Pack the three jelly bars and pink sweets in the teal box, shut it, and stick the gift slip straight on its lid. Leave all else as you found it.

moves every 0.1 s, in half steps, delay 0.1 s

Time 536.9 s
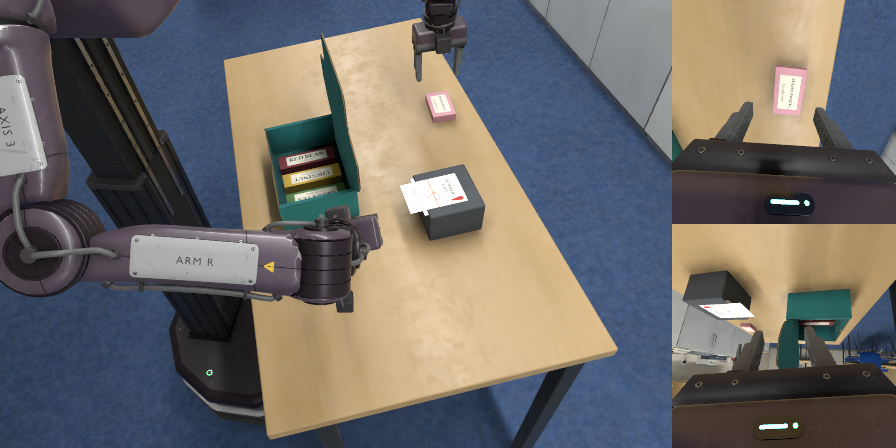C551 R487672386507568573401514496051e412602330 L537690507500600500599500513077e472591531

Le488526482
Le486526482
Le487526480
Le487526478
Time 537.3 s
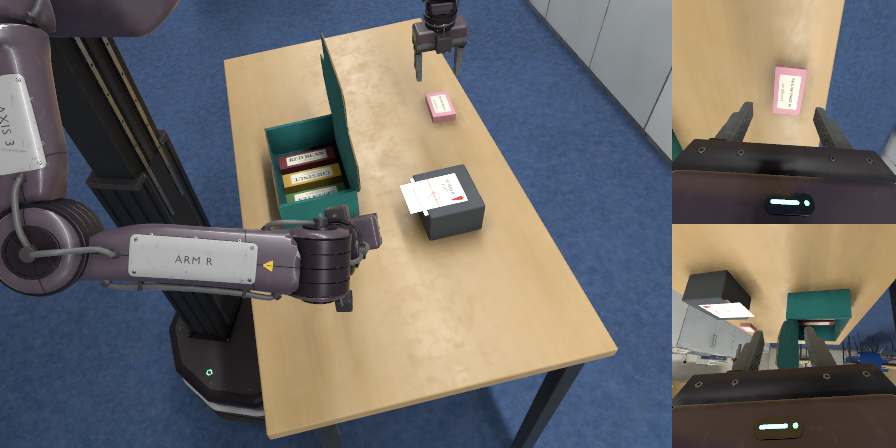C551 R487672387507568573401514496051e412602330 L537690508500600500599500513077e468596529

Le487526478
Le487524478
Le488524476
Le488522474
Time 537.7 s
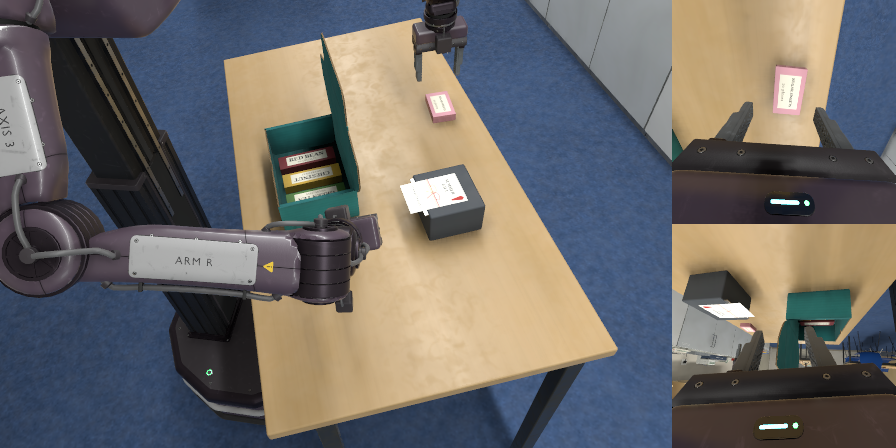C551 R487672387507568573401514496051e412602330 L537690508500600500599500513077e465601525

hold
hold
hold
L500514500
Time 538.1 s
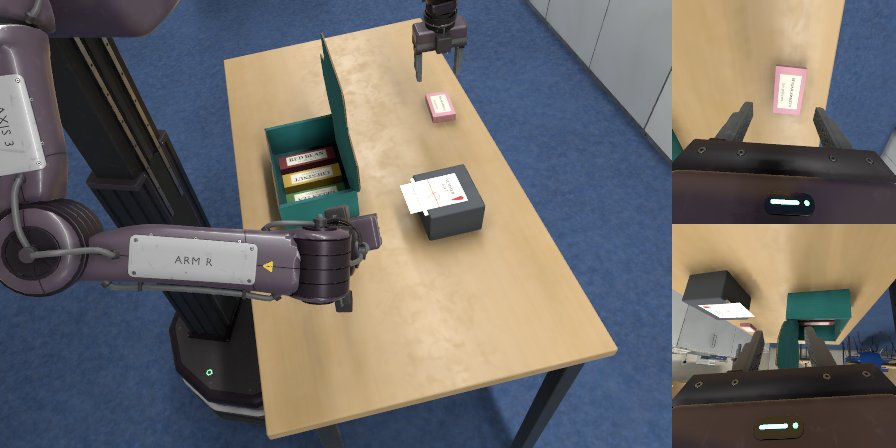C551 R487672387507568573401514496051e412602330 L537690508500600500599500513077e462604522

L504532499
L507554496500502500500
L509570496
L505572497
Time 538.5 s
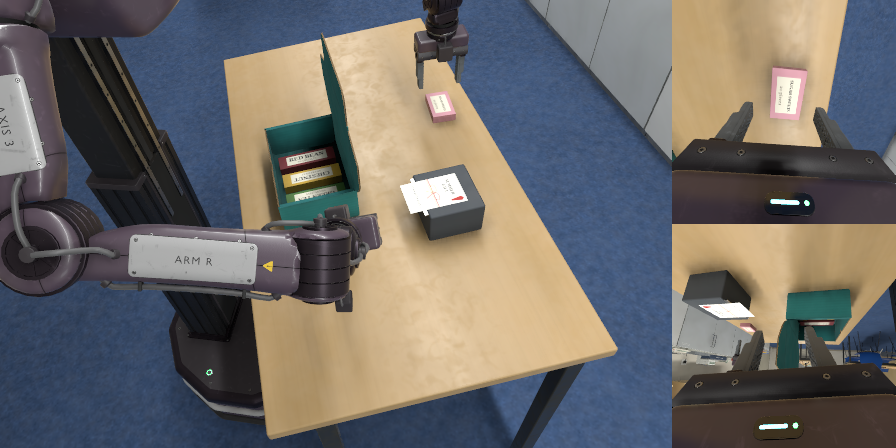C551 R487672387507568573401514496051e412602330 L538697507500600500599500512077e465604520

L502564501501500498460
L498548501501500498460
L496530501501500498460
L498514499
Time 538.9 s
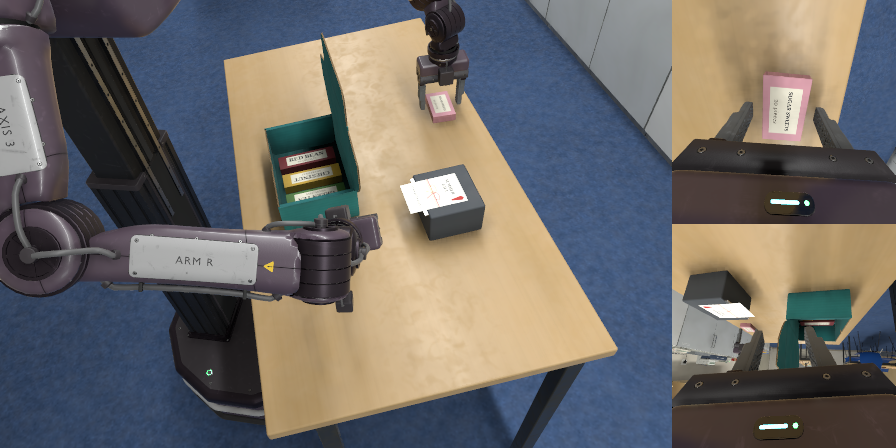C551 R487672387507568573401514496051e412602330 L539712507500600500599500512077e471602512

L498502501500500500460
L496498499500500500460
L496498499500500500490
L496498499500500500490
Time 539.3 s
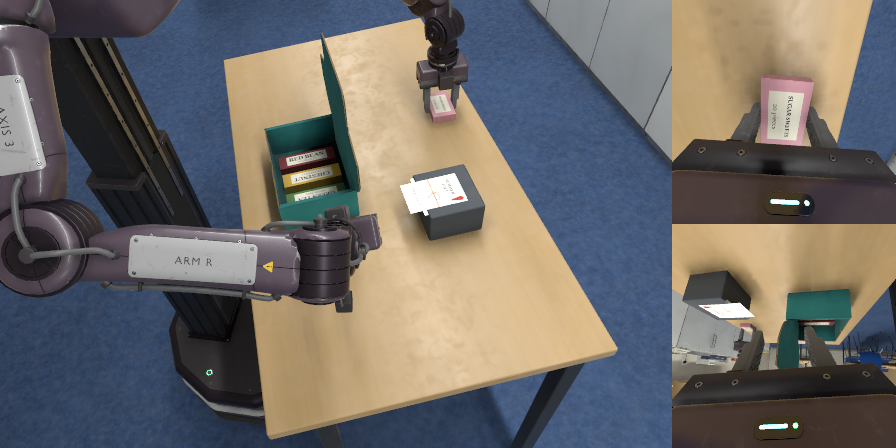C551 R487672387507568573401514496051e412602330 L539714507500600500599500512054e473602510

L496498499500500500490
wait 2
R511498489500504500500e514494493 L496474499
R526498474500508500500e520486487 L496446501
R543498456498522499500e513488489 L485416509
R557500443498536499500 L467398514e451502566
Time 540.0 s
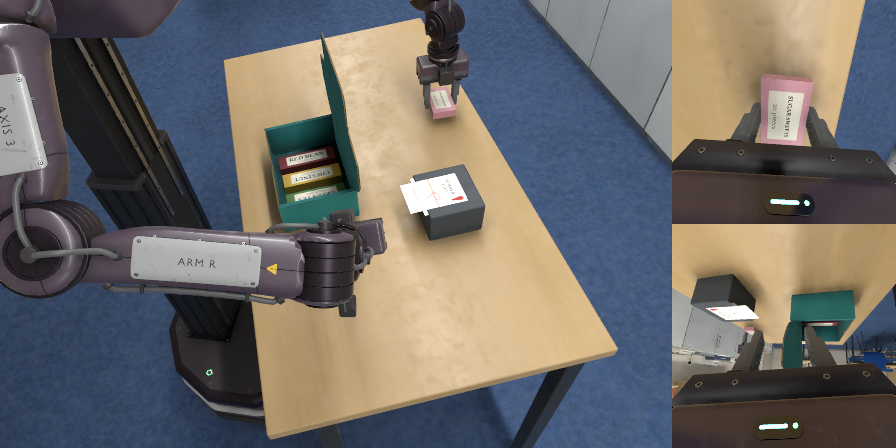C551 R490672384509568572401514499051e414600328 L539708507500600500599500512054e469603514

R563500434500542500500 L432410531e435500574
R565498435501540498500 L400438548e416500573
R551498449501528498500 L384468556
R532498467500514500500 L377488558
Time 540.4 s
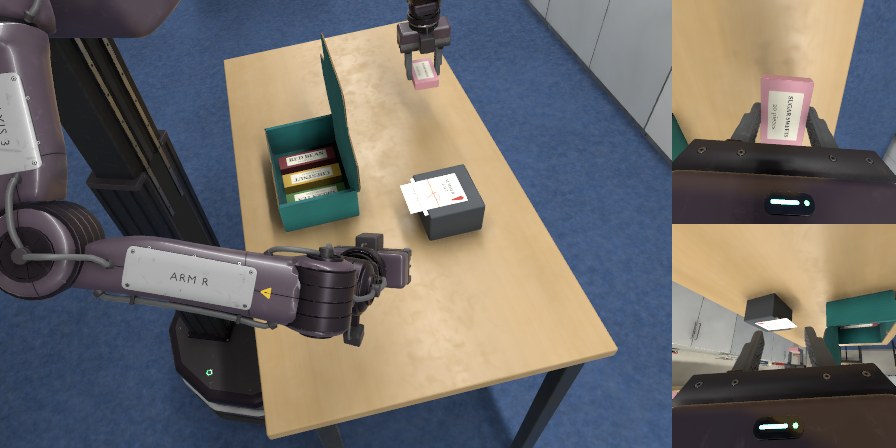C551 R504673370529568567405514527051e414600328 L526690513501600500599499512054e453604531

R517498484 L370498552499496502500
L367500541500490500500e389466553
L364502520500480500500e386466538
L364500497500470500500e389466522
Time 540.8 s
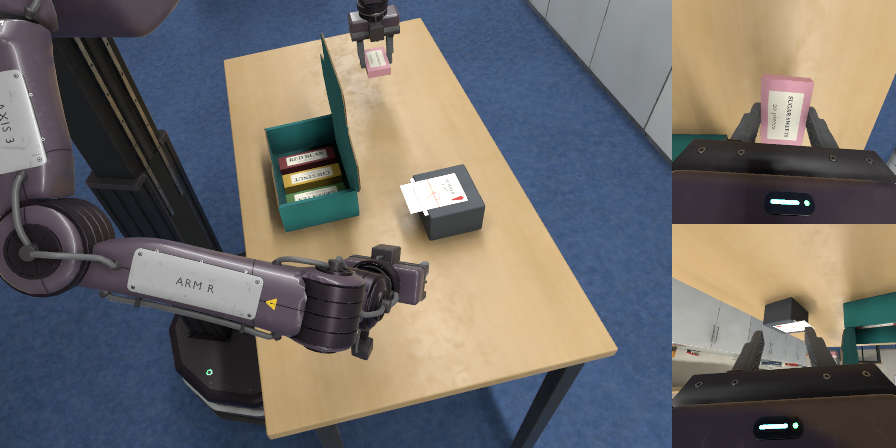C551 R508672365533568565406513533051e416599328 L498689524500600500599500515054e428598546

L367500473500456500500e390472502
L370502453500444500500e387478480
L378502439500434500500e388484462
L387500428500424500500
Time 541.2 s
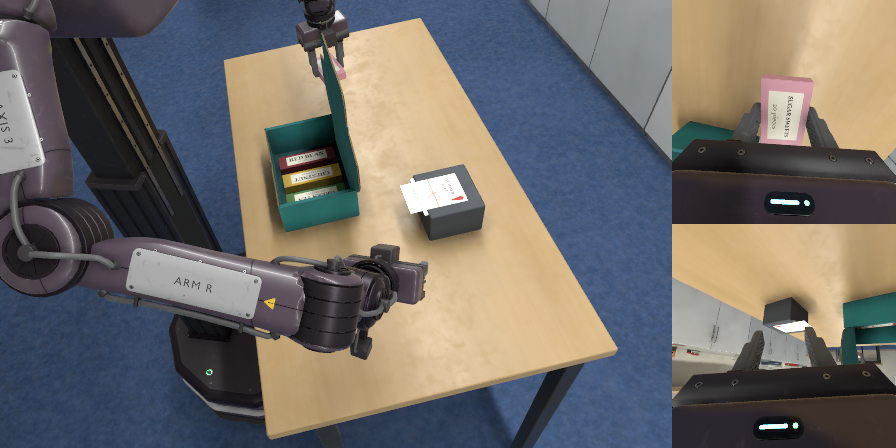C551 R508672365533568565406514533051e416600328 L469689520501600500589499546054e403591547

L407500415500420500500
L429502400500418500500
L462502384500420500500
L492500374498424499500
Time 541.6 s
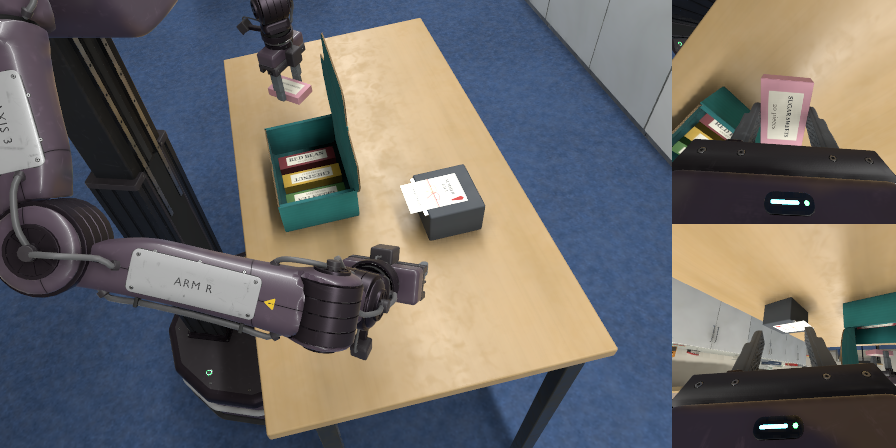C551 R508672365533568565406514533051e416600328 L448690501500600501547499588054e381589534

L518500368498434499500
L531500369500444500500
L535500377500458500500
L533500385499470498500
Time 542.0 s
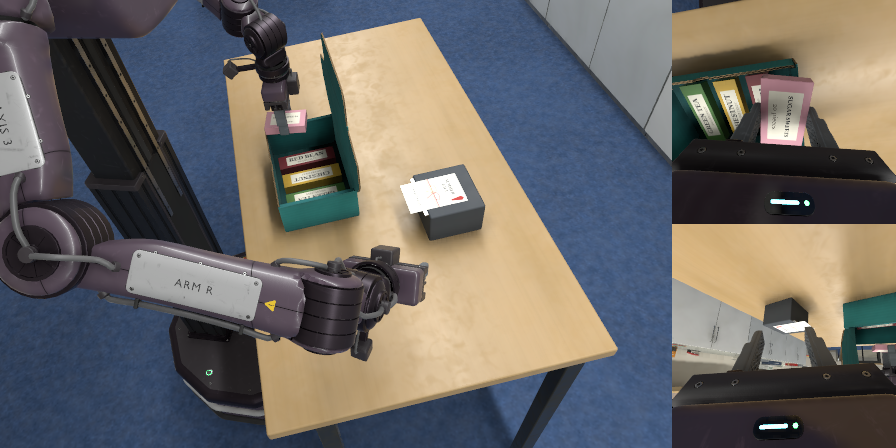C551 R508673365533568565406514533051e417600328 L451690472500600501497499600054e386600526

L524500409499480498500
L514498440498488499500
L506498469
L500498492
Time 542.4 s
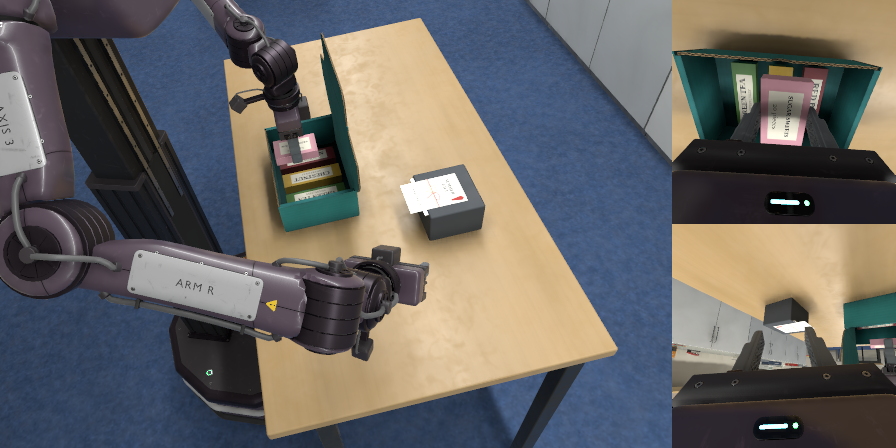C551 R508673365533568565406514533051e416600328 L457690452500600501480499598054e402611520

hold
hold
hold
hold
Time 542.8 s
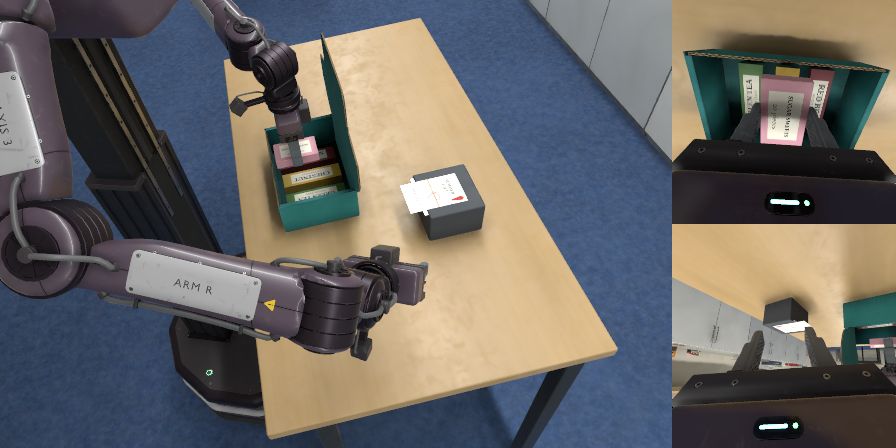C551 R508672365533568565406514533051e416600328 L457690451500600500479500598054e402612520

hold
R497498503 L499500504
hold
R499498504
hold
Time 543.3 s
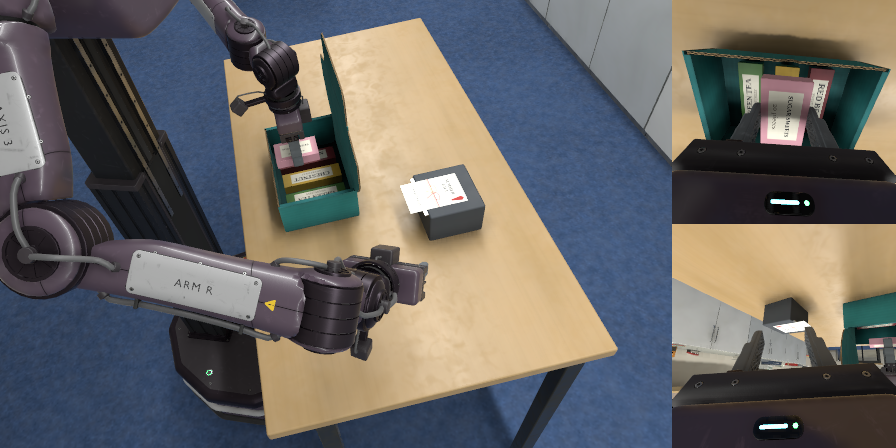C551 R508673365533568565406514533051e416600328 L457690451500600500479500598054e402612519

hold
L501520502
L503544503
L503560503
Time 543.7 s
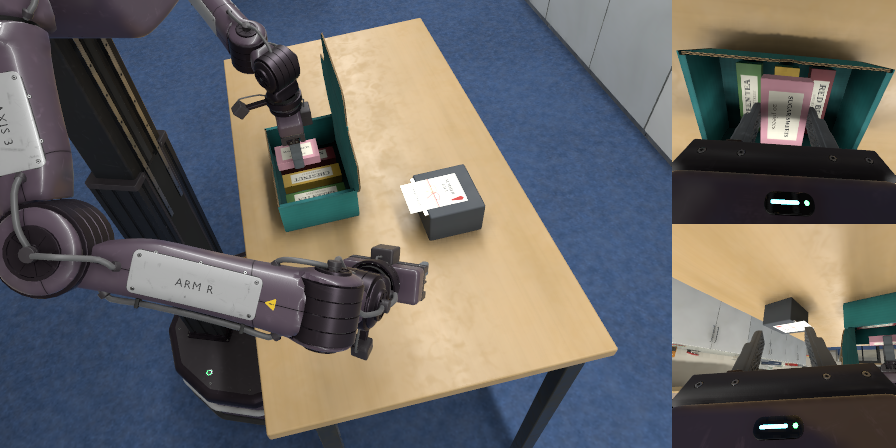C551 R508673365533568565406514533051e416600328 L457693451500600500480500598054e402612519

L501566502500498500510
L499554502500498500509
L499534502
L499516502
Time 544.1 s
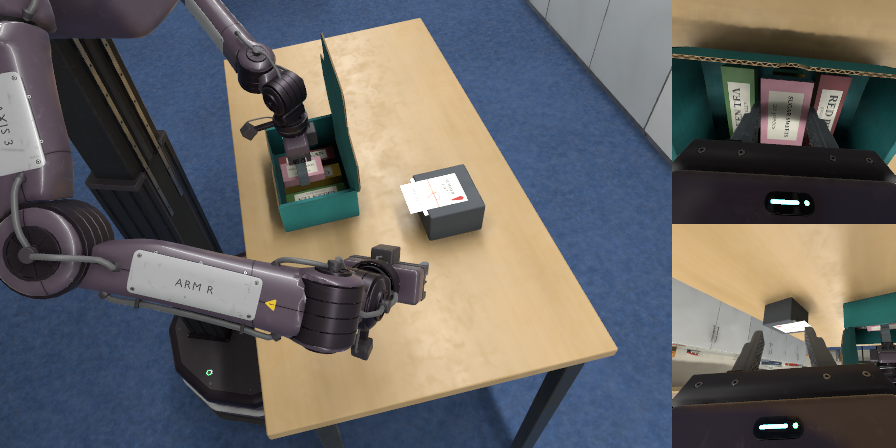C551 R508673365533568565406514533051e416600328 L458706451500600501479499598055e403614513

hold
hold
hold
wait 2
L498480501
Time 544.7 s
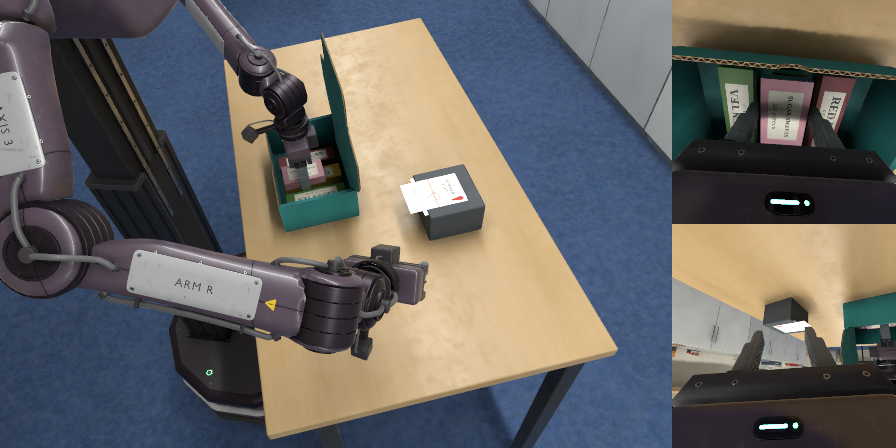C551 R508673365533568565406514533051e416600328 L458707451500600500479500598063e403615513

L497456503
L499430510
L502414525500500500487
L506424553
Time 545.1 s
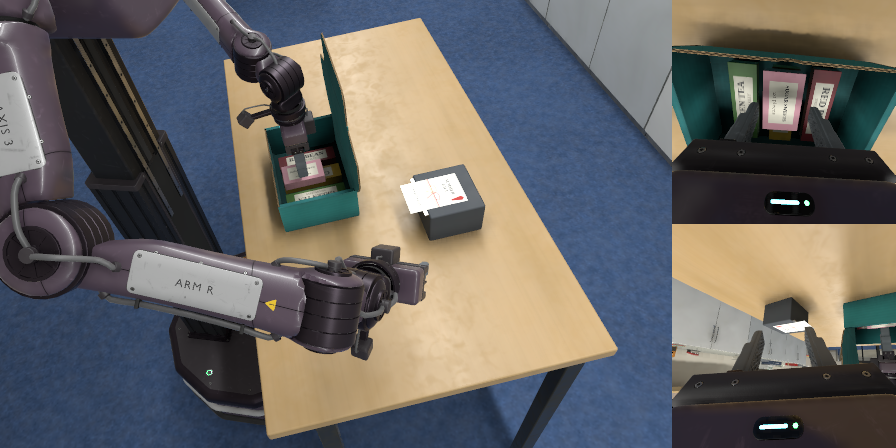C551 R508673365533568565406514533051e416600328 L458696453500600500479500598063e401613516

L510446577
L510468573
R498498501 L505484551
L503494526
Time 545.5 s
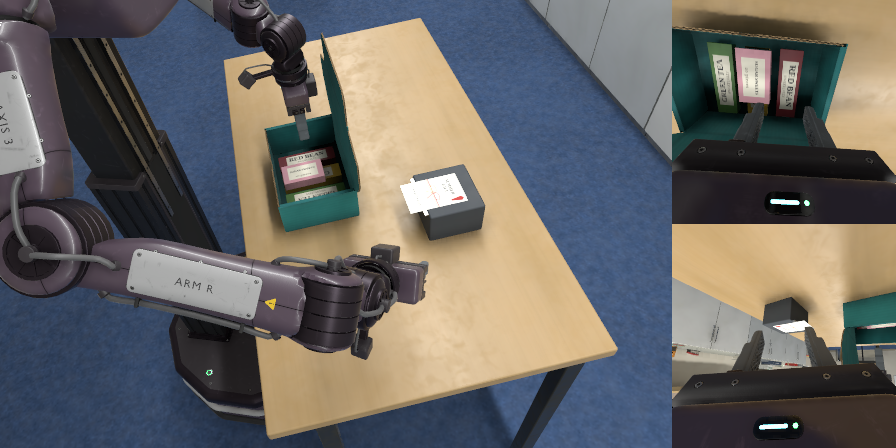C551 R508672366533568565406514533051e416600328 L460685467500600500479500598050e390607518

hold
L499500504
hold
hold
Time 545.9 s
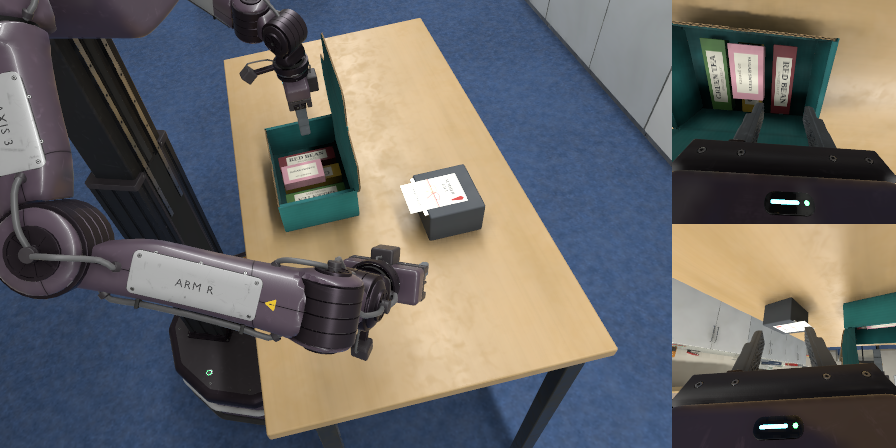C551 R508673365533568565406514533051e416600328 L460685469500600500479500598050e388606517

hold
hold
B499500501
B493499509
B483497524
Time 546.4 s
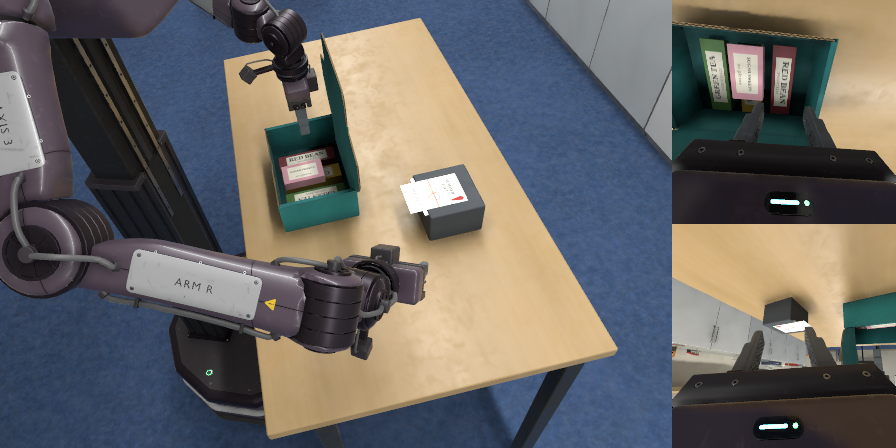C551 R508673366533568565406514533051e416600328 L460685469500600500479500598050e387606517

R493496502501500498500 L495498503 B471494540
B461492553
R489494502 B454491562
B452490566
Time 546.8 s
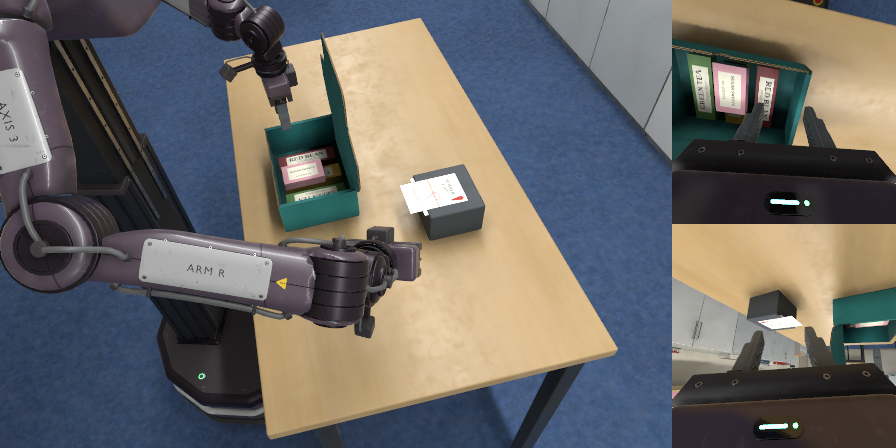C551 R504673377525568569403514522051e416600330 L445685475500600500468499595050e367605515

B453489564
B458490558
B467493547
B477495533
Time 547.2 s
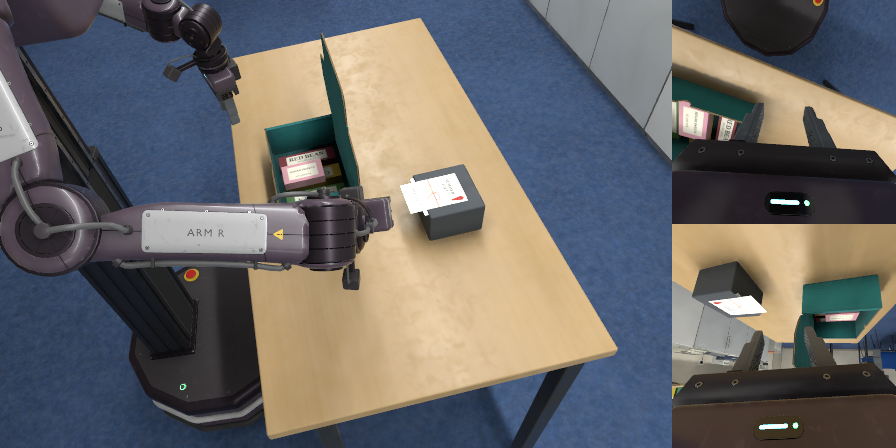C551 R492672397512568572401514503051e416600334 L416685481500600500450500587050e332606505

B489498516
hold
hold
hold
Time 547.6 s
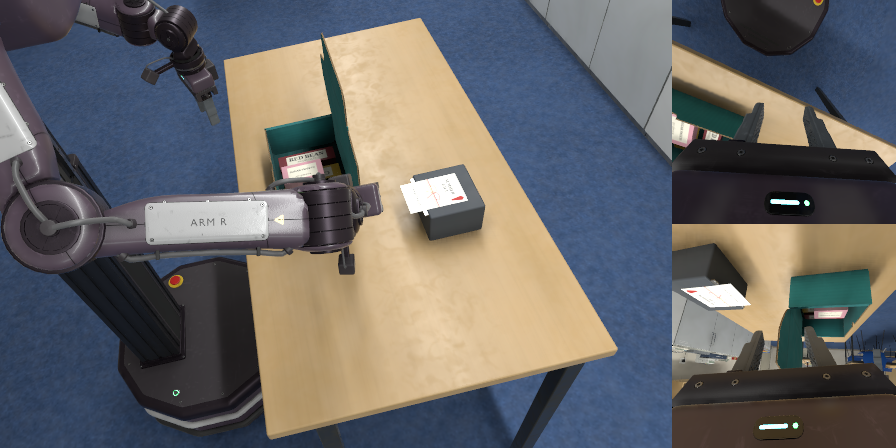C551 R488672402507568573401514497051e417600335 L407685482500600501445500583050e322606501

hold
hold
hold
hold
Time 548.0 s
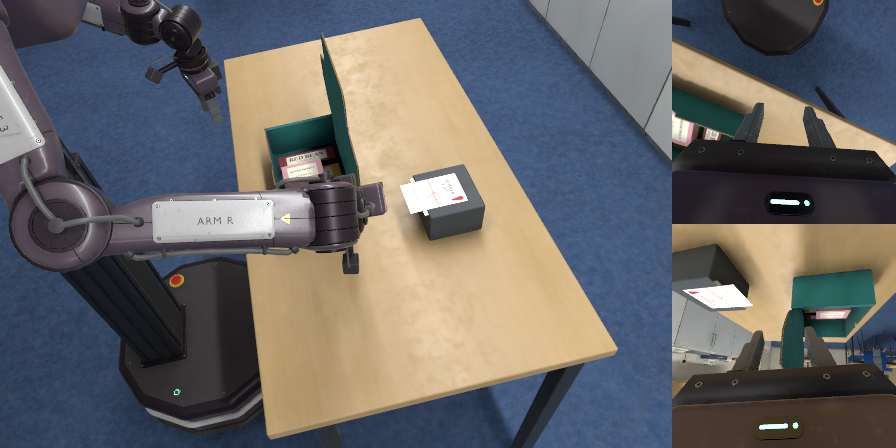C551 R489673403507568573401514497051e417600335 L408685482500600500445500583050e322606501

hold
L519496511499506492500
L542492523500516480500
L565488533498532462500
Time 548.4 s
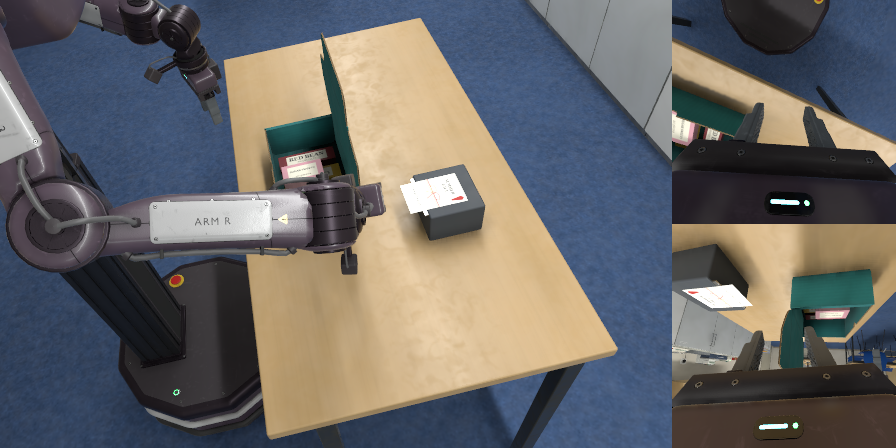C551 R489673403507568573401514497051e417600335 L409685483502600500446501584050e322606500

L584484541501546444500
L582482540505554435500
L576482535511558431500
L569480531517562433500
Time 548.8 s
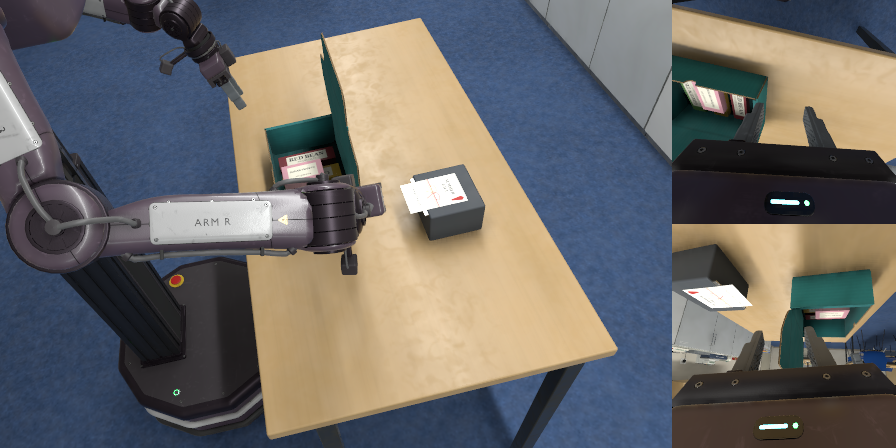C551 R489673402507568573401514497051e416600335 L426682490538592495479514597050e320603502

L565480530523566438500
L565480530526572447500
L564482527527578460500
L563486526521578478500
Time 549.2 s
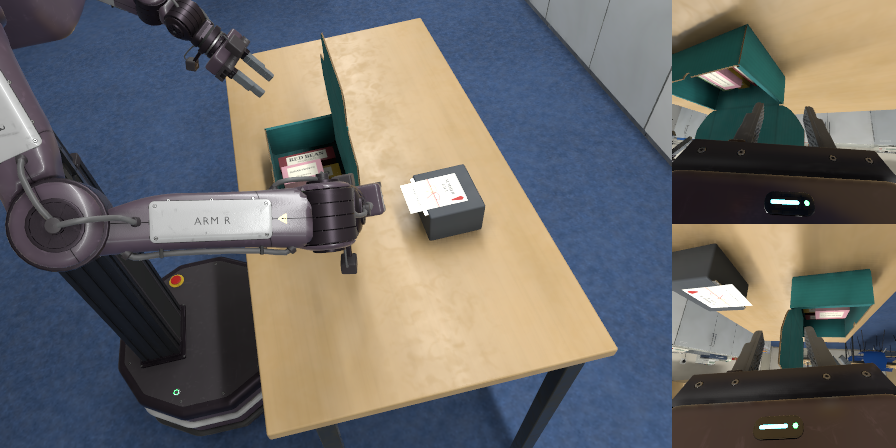C551 R489672403507568573401514497051e417600335 L441678497569569479532497595050e323600520

L558490529516576495500e617502590
L557490534510568503500e627504570
L556488536503556507500e633502552
L554486534500548507500
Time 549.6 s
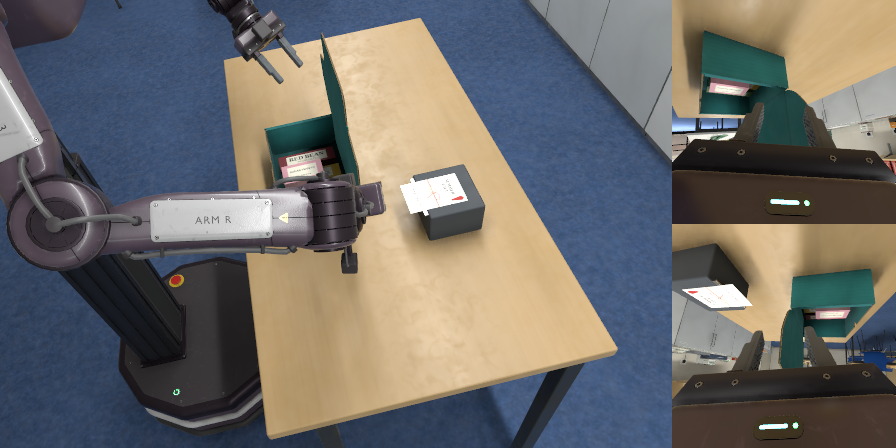C551 R489673403507568573401514497051e417600335 L455675503555567451577482562050e347600539

L546486528499536504500
L538488523498522503500
L521492512499510502500
L505494504500504500500
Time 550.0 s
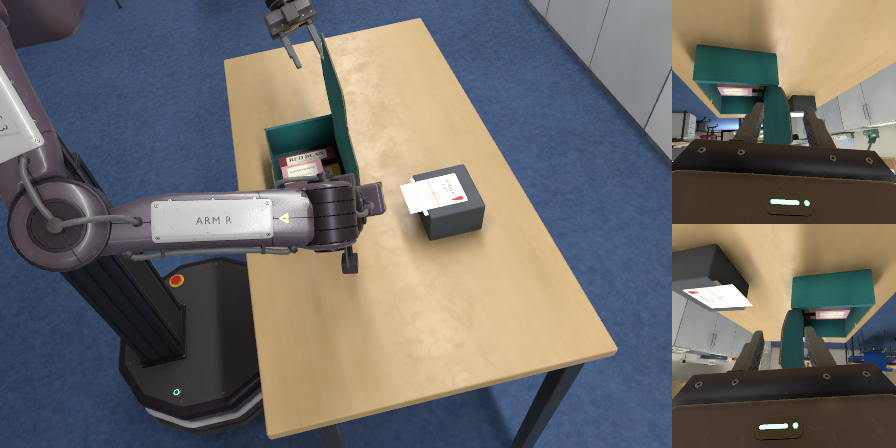C551 R489673403507568573401514497051e416600335 L466673509538568437591486539050e370599544

hold
hold
R494502515 L501504486
R489506532 L502508467
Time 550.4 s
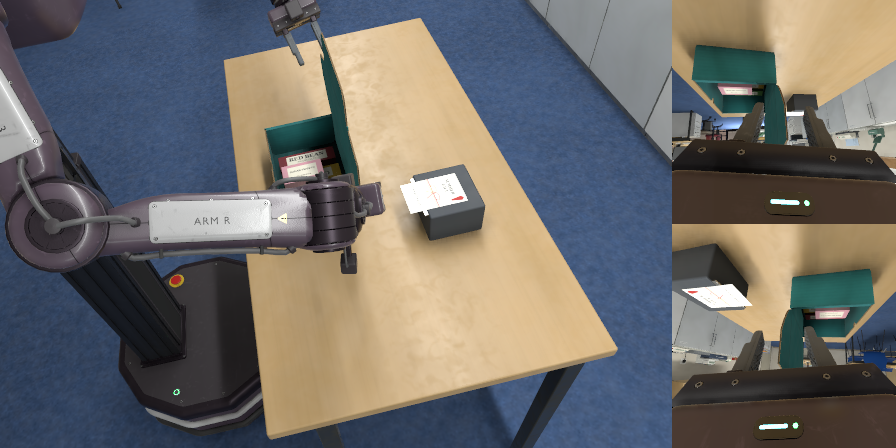C551 R489672403507568573401514497051e416600335 L467672509536568436592486537050e372599544

R484510545 L502510452
R482512551500500500460 L503510445500500500460
R483510547500498500460 L501510451500500500460
R487508535498500499460 L500508463500500500460
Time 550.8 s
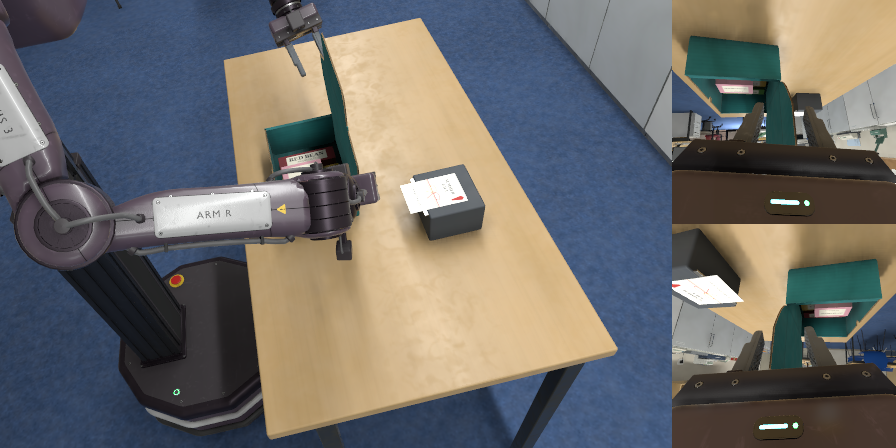C551 R486675412507568573401514497051e415603338 L468675500536568436592486537050e373602541

R494502518 L500502480
R494500505500500500460 L497500493
R496498499500500500469 L497498498500500500464
hold
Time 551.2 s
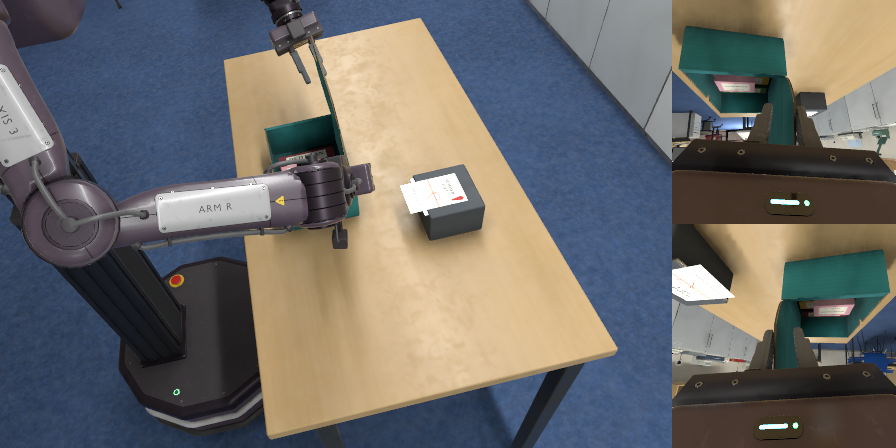C551 R485676417507568573401514497017e415604340 L468676495536568436592486537022e373603539

R498498499
hold
hold
hold
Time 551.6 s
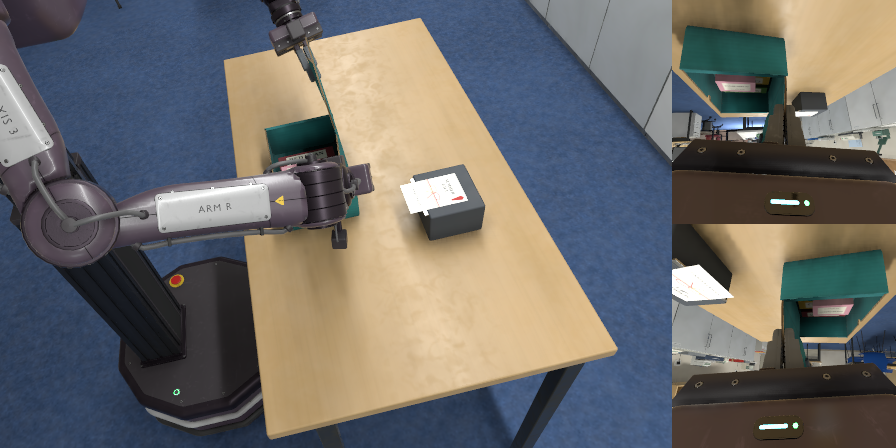C551 R485676417507569572401514496002e415604340 L468676495536568436592486537002e373604539

hold
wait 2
R501498498
hold
hold
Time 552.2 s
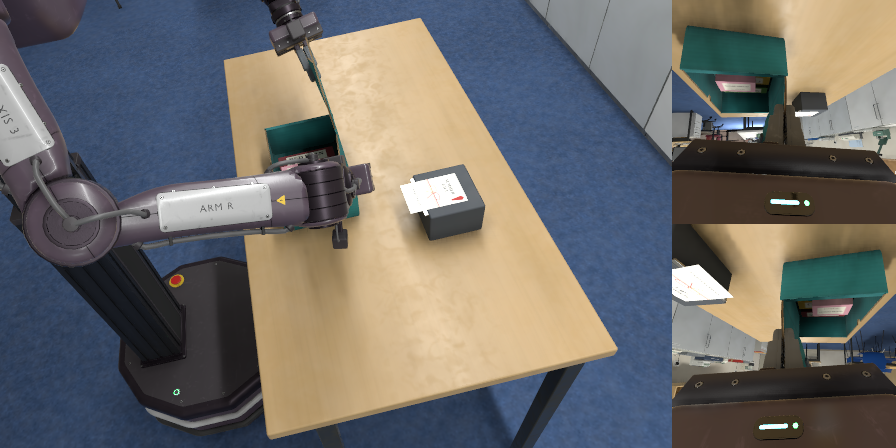C551 R485676417506569572401513496002e415604340 L468676495536568436592487537002e373604539

R494500498503518500500 L494498495497482500500
R486500499506538502500 L487500491494462501500
R472502504508556503500 L477500484492442501500
R469502509508570506500 L475500477492428501500
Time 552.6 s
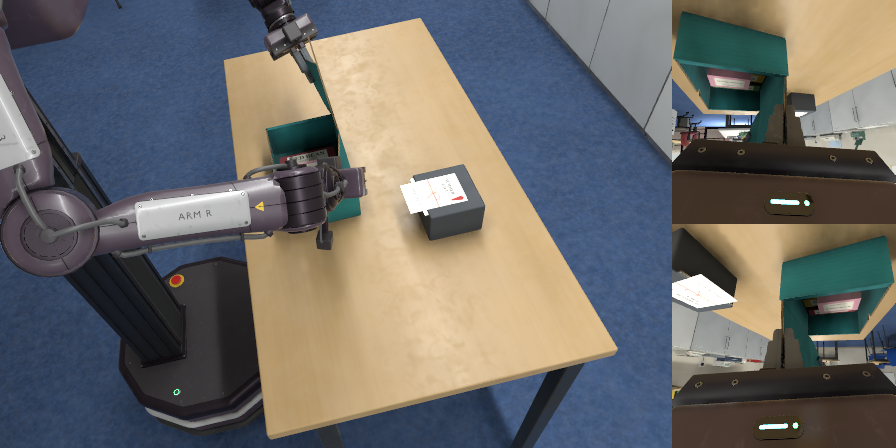C551 R483676417519567572402512515002e408605338 L467676494547567442583488554002e365605538

R468502514509576504500 L478500472490424500500
R471502519508578503500 L482500470490424500500
R475502524509576504500 L489500467490424500500e428526381
R478502526509576501500 L494500468490424497500
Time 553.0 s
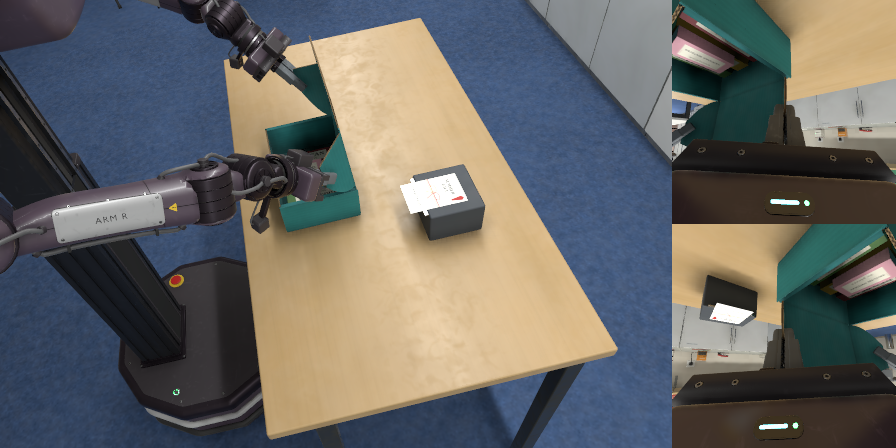C551 R477676420555564553427507568002e380610342 L462676489572564474539493592002e342610523

R482502529511576498500 L495502466489424495500
R480506528513572492500 L495504466491428489500
R476514520516554477500 L488512472494444474500
R473524510518536461500 L478522479499464457500
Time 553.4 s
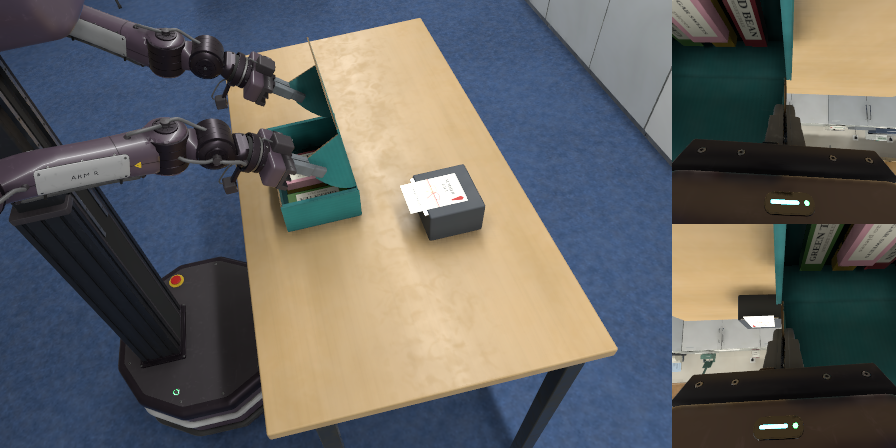C551 R473678426578559520474501597002e361614366 L461678482580558514484499599002e335614492

R470534500516516447500 L472532487507484446500
R470538493511502444500 L472536494513498445514
R477534491506496450500 L477534498512506452500
R485528494505494462500 L483526500511506464500
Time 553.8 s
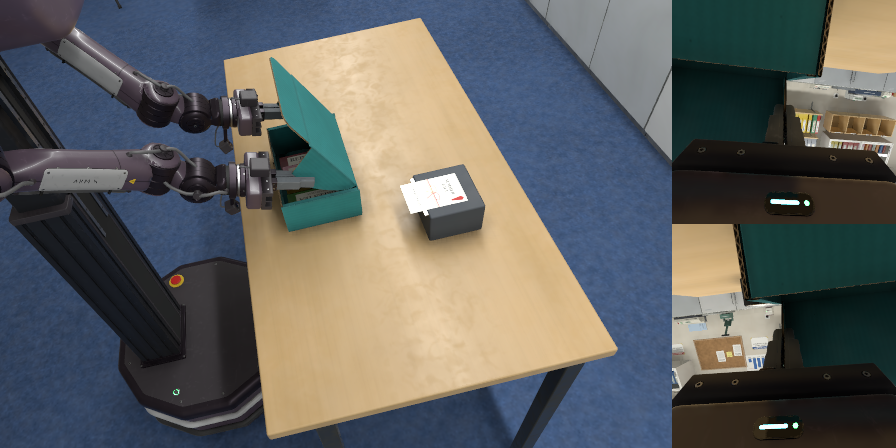C551 R467685426596522518482498598002e359615376 L455685479595522524475502597002e338615482

R492516497502496480500 L490514500507502480500
R496504499500500493500
hold
hold
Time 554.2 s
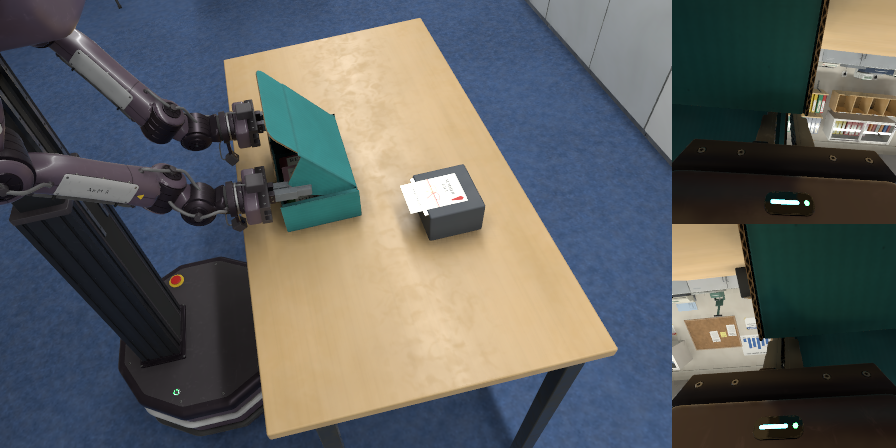C551 R466688425598509520480499598002e364617379 L454688479597508523477501597016e344617480

hold
hold
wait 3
R498498503
hold
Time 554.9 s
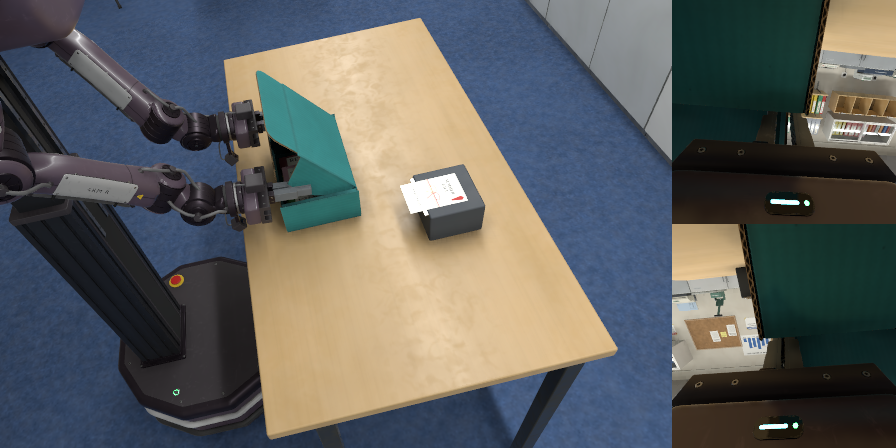C551 R466688425598509520480499598002e364617380 L454688479597509523477501597016e344617480

hold
hold
L478496496
L456494493500504503540
L441484507501514513500
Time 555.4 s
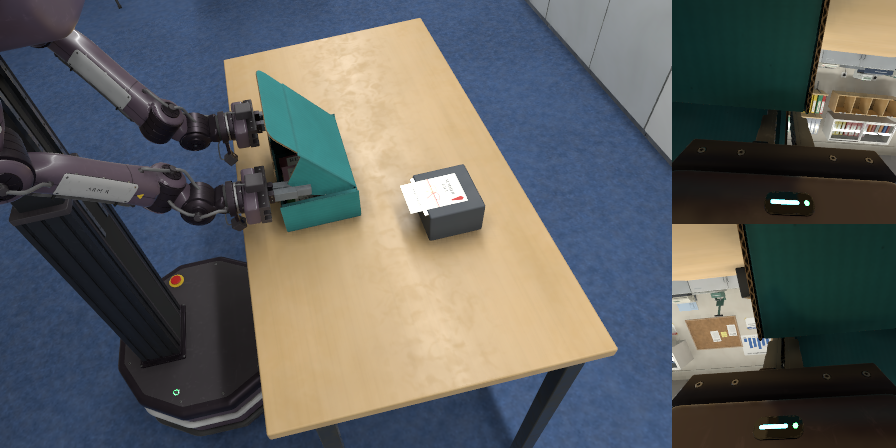C551 R466688425598509520480499598002e364617380 L453687479597509523477501597016e342616480

L439470523501524526500
L453462540502536538500
L470454555503544547500e429430642
L484444555509550549500e458424643
